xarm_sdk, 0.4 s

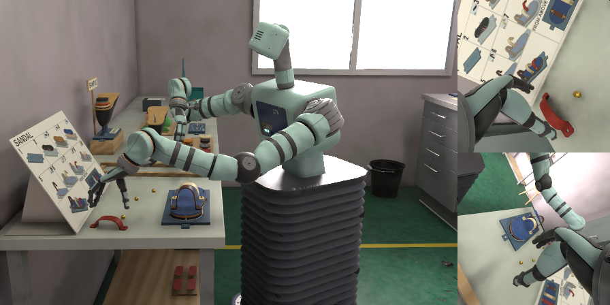R 424 -160 156, 22 -1 -97, 23 97 5, 71, tips 13 -3 104, 18 81 105, 3 81 106. L 733 103 64, 15 20 -97, -80 60 0, 81, tips 12 10 103, 17 -87 105, 3 -89 105. Base. Camera 1001 1307 548, -45 -85 -27, -88 47 1
right.set_servo_cartesian([423.6, -160.0, 155.8, 177.2, 12.7, 166.2])
right.set_gripper_position(747)
right.move_thumb(12.6, -2.5, 104.4)
right.move_index(17.8, 81.0, 105.3)
right.move_middle(3.3, 80.8, 105.6)
left.set_servo_cartesian([733.0, 103.2, 64.1, -179.8, 14.3, -127.0])
left.set_gripper_position(850)
left.move_thumb(12.4, 9.7, 103.3)
left.move_index(17.5, -87.2, 104.9)
left.move_middle(3.2, -88.6, 105.4)
base.move(0.0, 0.0, 0.0)

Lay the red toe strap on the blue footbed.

right.set_servo_cartesian([436.6, -179.8, 155.1, 177.7, 9.0, 149.7])
right.set_gripper_position(744)
right.move_index(17.8, 81.1, 105.3)
right.move_middle(3.3, 81.0, 105.6)
left.set_servo_cartesian([733.2, 103.1, 63.9, -179.8, 14.3, -127.0])
left.move_thumb(12.5, 9.4, 103.4)
left.move_index(17.5, -88.3, 104.2)
left.move_middle(3.3, -88.7, 105.4)
base.move(-0.1, 0.0, 0.0)
